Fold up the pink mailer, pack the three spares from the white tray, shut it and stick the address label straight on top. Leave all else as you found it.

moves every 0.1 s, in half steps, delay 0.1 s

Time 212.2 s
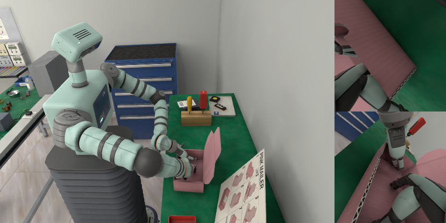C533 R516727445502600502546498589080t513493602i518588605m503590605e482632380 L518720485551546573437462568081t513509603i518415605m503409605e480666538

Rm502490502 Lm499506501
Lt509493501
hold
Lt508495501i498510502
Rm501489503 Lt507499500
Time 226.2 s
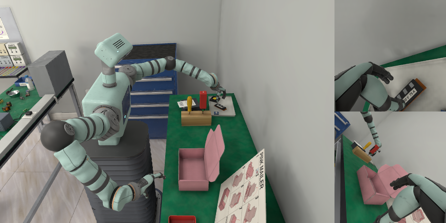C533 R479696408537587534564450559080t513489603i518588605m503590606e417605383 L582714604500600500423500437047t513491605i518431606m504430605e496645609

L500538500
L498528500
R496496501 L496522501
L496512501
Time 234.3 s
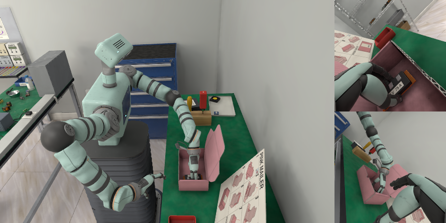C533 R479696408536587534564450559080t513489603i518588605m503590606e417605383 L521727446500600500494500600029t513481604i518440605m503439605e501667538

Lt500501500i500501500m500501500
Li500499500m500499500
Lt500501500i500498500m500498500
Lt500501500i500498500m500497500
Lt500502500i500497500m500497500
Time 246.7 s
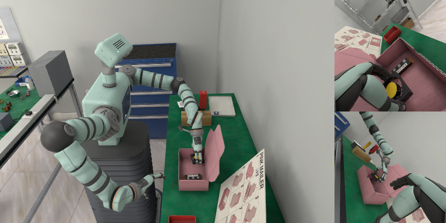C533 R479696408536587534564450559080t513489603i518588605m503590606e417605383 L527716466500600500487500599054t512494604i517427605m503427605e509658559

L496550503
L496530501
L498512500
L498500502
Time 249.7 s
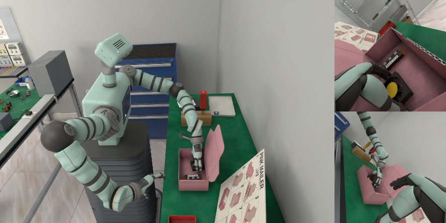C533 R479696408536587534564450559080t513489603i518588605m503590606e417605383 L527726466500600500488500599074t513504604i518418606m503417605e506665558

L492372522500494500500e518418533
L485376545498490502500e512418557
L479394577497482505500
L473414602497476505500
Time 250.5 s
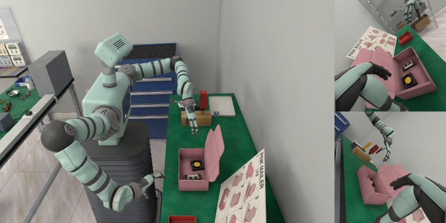C533 R479696408537587534564450559080t513489603i518588605m503590606e417605383 L521684494498600496464503593074t513504604i517418606m503417605e506634591

L487440624499472506500
L498446628497472507500
L508454630497472507500
L517460631499472506500
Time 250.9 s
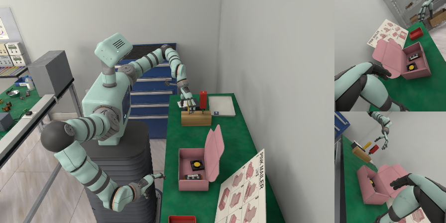C533 R479696408537587534564450559080t513489603i518588605m503590606e417606383 L519669524496600492442505581074t513504604i517418606m503417605e484623620

L525468632499474504500
L529472633499474504500
L533476634499474504500
L537482632499472504500
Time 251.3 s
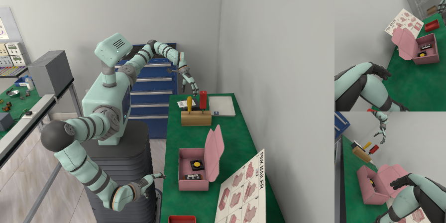C533 R479696408537587534564450559080t513489603i518588605m503590606e417606383 L525663552495599489427504568074t513504604i517418606m503417605e464621632

L550504623497468505500
L562530611497466505500
L574562585497466505500
L579586557499468504500
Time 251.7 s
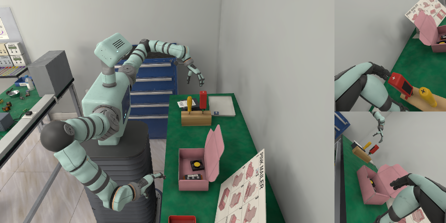C533 R479695408537587534564450559080t513489603i518588605m503590606e417606383 L536665574494599485415503552074t513504604i517418606m503417605e458622634

L579600535499468504500e555534487
L579606523498470502500t500497500i500502500m500502500e565538479
L578606517498474500500t500491500i500508500m500508500
L578606515500476500500t500488500i500511500m500512500
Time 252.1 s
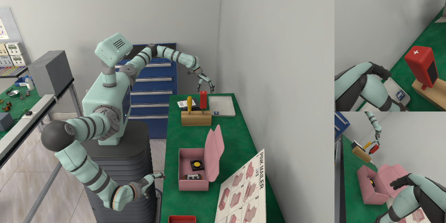C533 R479696408536587534564450559080t513489603i518588605m503590606e417606383 L554686583494598481405500531073t513503604i517418606m503417605e470629631

L581606510500484500500t500489500i500511500m500512500
L576600505500492498500t500496500i500501500m500501500
L545564502502496498500t500489499i500506499m500503499
L514522500t500501500i500499500m500501500
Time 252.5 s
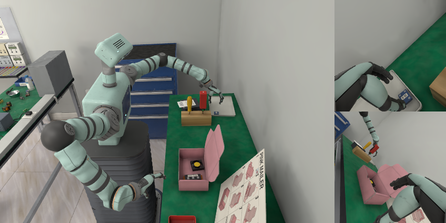C533 R479696408536587534564450559080t513489603i518588605m503590606e417605383 L573711585494598479402499519050t513491605i517429606m503428605e486646621

Lt500493500i500506500m500505500
Lt500503500i501500500m500502500
L496502501i500501500
L498530500500502500500
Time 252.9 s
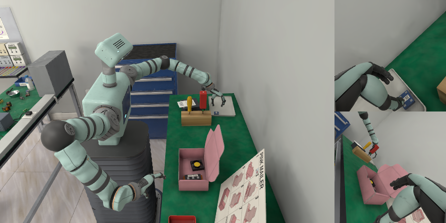C533 R479695408537587534564450559080t513489603i518588605m503590606e417605383 L573711585496598479402500519042t513487605i518433605m503432605e486646621

L496558501500504500500
L496554501
L496538501
L496528501
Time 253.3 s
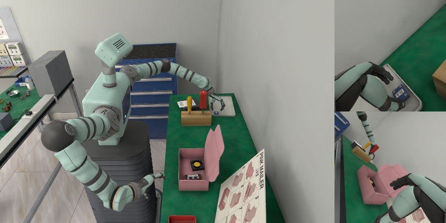C533 R479696408536587534564450559080t513489603i518588605m503590606e417605383 L573721585495598479402500521046t513490604i517432605m503432605e487652619

L496522501
L498512500
L498502500
L498500500500502500500
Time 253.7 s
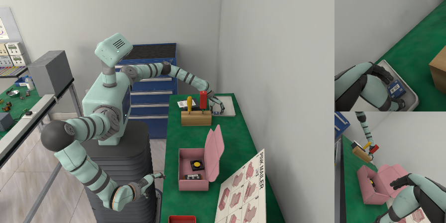C533 R479696408537587534564450559080t513489603i518588605m503590606e417605383 L573726585496598479402500521045t513490604i517432605m503432605e487655618

Lt500497500i500503500m500502501
L498500500500500500500t500491500i500508500m500508501
Lt500488500i500511500m500511501
Lt500495500i500503500m500502500
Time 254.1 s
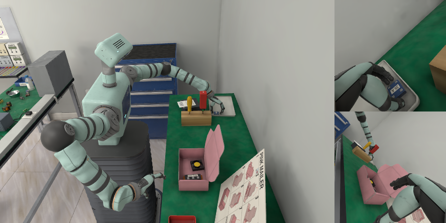C533 R479696408537587534564450559080t513489603i518588605m503590606e417605383 L573726585496598480402501521037t513485604i517437606m503435605e487656618

Lt501488498i500508498m500504499
Lt501481495i500512496m500505498
Lt502480494i500514496m500506498
Lt502480494i499515496m500507499
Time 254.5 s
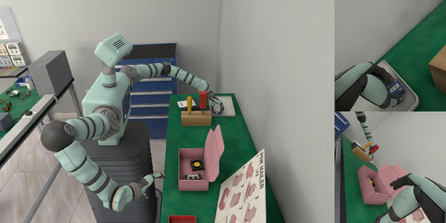C533 R479696408536587534564450559080t513489603i518588605m503590606e417606383 L573726585496598480402500521028t513480604i518440605m503439604e487656618

hold
hold
L494446501
L486396500e484430525
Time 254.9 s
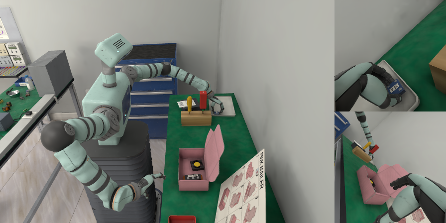C533 R479696408537587534564450559080t513489603i518588605m503590606e417605383 L573726585496598480402500521027t513479604i517440605m503440605e487656618

L464380500t502483495i500513497
L441384500500502500500t502480494i500514496
L428392496500510502500
L425396491498518502500
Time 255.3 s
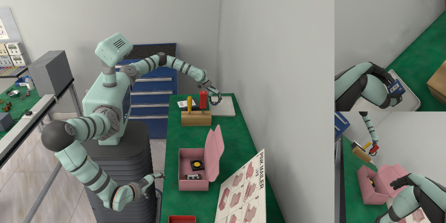C533 R479696408537587534564450559080t513489603i518588605m503590606e417605383 L564701585496598480403501522027t513480604i517441605m503440605e476636628

L427396486498524502500
L426396484498526502500
L425398478498528502500
L422400471500530502500
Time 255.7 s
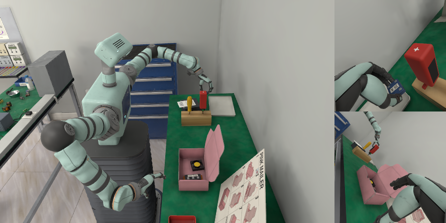C533 R479696408536587534564450559080t513489603i518588605m503590606e417606383 L548679582493598481408501539027t513480604i517441605m503440605e464626633

L423412452500532502500
L427430431498534502500
L438458409498534502500
L449484391498532502500e538494483
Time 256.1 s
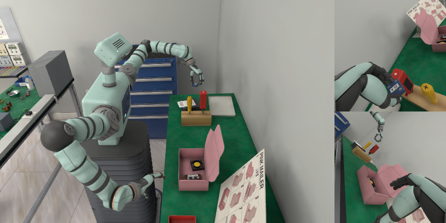C533 R479695408537587534564450559080t513489603i518588605m503590606e417606383 L532662570489598484419501559027t513480604i517441605m503440605e460622634

L460502383498530502500
L465512380498526502500
L465518378500526500500
L465522380500526500500
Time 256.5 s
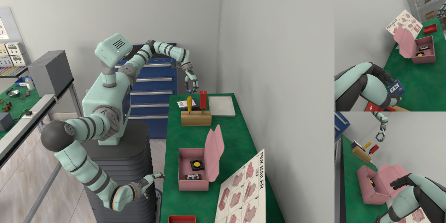C533 R479696408536587534564450559080t513489603i518588605m503590606e417606383 L525664548485598486432500573027t513480604i517441605m503440605e470622629

L469524381498526500500
L473530381498526500500
L478536384498526498500
L480542386498526498500e576524412
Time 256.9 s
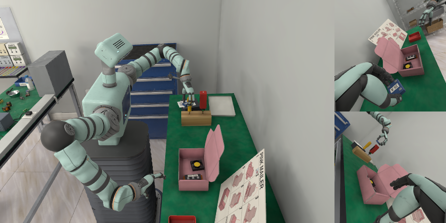C533 R479696408536587534564450559080t513489603i518588605m503590606e417605383 L518670522482598490448499585027t513480604i517441605m503440605e489626616

L485548387498528500500e570532403
L489552390498528498500
L491556390498528498500
L491560392498528498500
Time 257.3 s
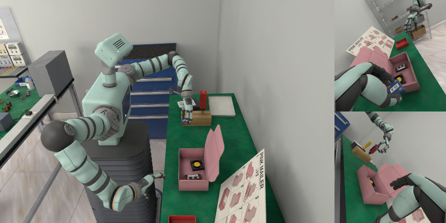C533 R479696408536587534564450559080t513489603i518588605m503590606e417605383 L515682494480598494469499595027t513480604i517441605m503440605e507636589

L492560394498528498500
L494564397500526498500
L496578417500520498500
L494586444498514498500
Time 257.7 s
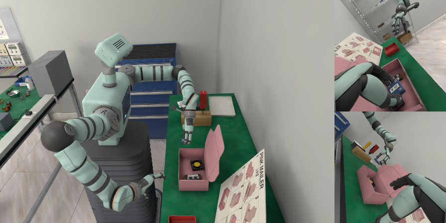C533 R479696408536587534564450559080t513489603i518588605m503590606e417605383 L513695474478598498487499599027t513480604i517441605m503440605e510646570

L495556472498508498500
hold
L498500502t500483495i500512497m501505498
Lt500487497i500510498m501504499
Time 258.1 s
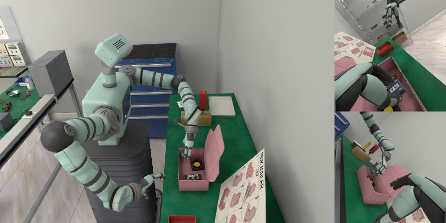C533 R479696408536587534564450559080t513489603i518588605m503590606e417605383 L513707466478598499495499600027t513480604i517441605m503440605e509656561

L498502500
L498530500500500498500
L498558502
L499570504
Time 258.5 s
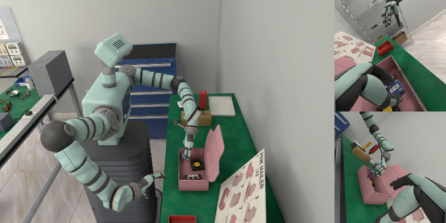C533 R479696408537587534564450559080t513489603i518588605m503590606e417605383 L513710466479598499494500600027t512480604i518441605m504440605e509658561

L499566504
L498550502t502483495i500511497m500505498
L498530502t502481495i500512497
L496512501t502484495i499511497
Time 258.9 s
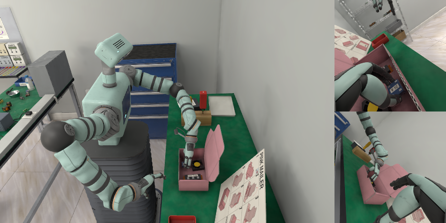C533 R479696408536587534564450559080t513489603i518588605m503590606e417605383 L513725466479598499494500600027t512480604i518441605m504440605e506667559

L498502502t502486496i499509498m500504499
hold
Lt502484495i500511497m500505499
Lt502487497i500509498m500504499
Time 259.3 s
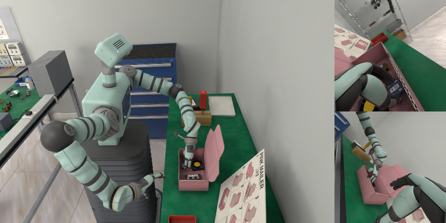C533 R479696408537587534564450559080t513489603i518588605m503590606e417605383 L513726466479598499494500600027t512480604i518441605m504440604e505668559

Lt500496500i500503500m500501500
Lt500501500i500499500m500499500
Lt500501500i500499500m500498500
Lt500501500i500498500m500497500
Lt500502500i499497500m500497500
Lt500506500i499494500m500493501
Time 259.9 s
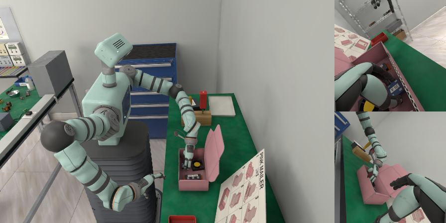C533 R479696408536587534564450559080t513489603i518588605m503590606e417605383 L513727466479598499494500600032t512483604i518438605m504439604e505668559

Lt500507500i500493500m500490501
Lm499489501
Lm499490501
Lm499492501
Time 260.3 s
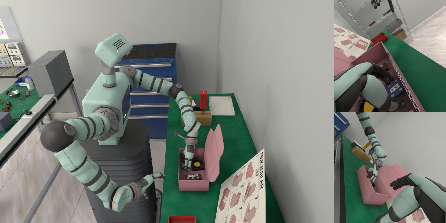C533 R479696408537587534564450559080t513489603i518588605m503590606e417605383 L513726466480598499494500600045t512489604i518432605m504431604e505668559

Lm499493502
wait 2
L498500500m500496501
hold
Lm500497501
R498496502
R498486502e506488501 L498488500e493498497
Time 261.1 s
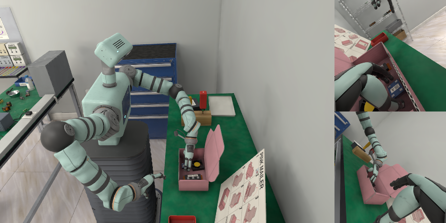C533 R479696408536587534564450559080t513489603i518588605m503590606e417605383 L513726466480598499494500600047t512490604i518432605m503429605e505668559

R498470500500500498500e508472499 L498472500m500497501e485492496
R496454501e502460498 L498454502m500502500e479480496
R494446503e498452500 L496446503m500505499e479472496
R497448505e500456500 L494448503m500505499e481472495
